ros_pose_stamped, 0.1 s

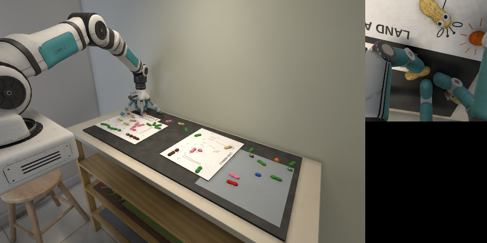R 698 249 13, -4 -1 -100, 64 77 -4, 20, tips 0 -18 133, 112 -36 130, 10 15 133, -11 15 133, -111 -36 131. Base. Camera -5 -543 453, 74 52 -43, 58 -81 3
pose: {position: {x: 0.6975, y: 0.2488, z: 0.0131}, orientation: {x: -0.342, y: -0.939, z: 0.014, w: 0.018}}
gripper: {position: 0.0205}
thumb: {thumb_x: 0.0000, thumb_y: -0.0183, thumb_z: 0.1329}
index: {index_x: 0.1115, index_y: -0.0364, index_z: 0.1304}
middle: {middle_x: 0.0104, middle_y: 0.0150, middle_z: 0.1328}
ring: {ring_x: -0.0105, ring_y: 0.0148, ring_z: 0.1331}
little: {little_x: -0.1109, little_y: -0.0356, little_z: 0.1311}
base: {forward: 0.0000, left: 0.0000, turn_left: 0.000}

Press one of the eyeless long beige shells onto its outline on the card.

pose: {position: {x: 0.6975, y: 0.2484, z: 0.0085}, orientation: {x: -0.342, y: -0.939, z: 0.014, w: 0.018}}
thumb: {thumb_x: 0.0000, thumb_y: -0.0184, thumb_z: 0.1329}
index: {index_x: 0.1134, index_y: -0.0370, index_z: 0.1285}
middle: {middle_x: 0.0106, middle_y: 0.0155, middle_z: 0.1331}
ring: {ring_x: -0.0104, ring_y: 0.0145, ring_z: 0.1329}
little: {little_x: -0.1139, little_y: -0.0368, little_z: 0.1279}
base: {forward: 0.0000, left: -0.0001, turn_left: 0.000}
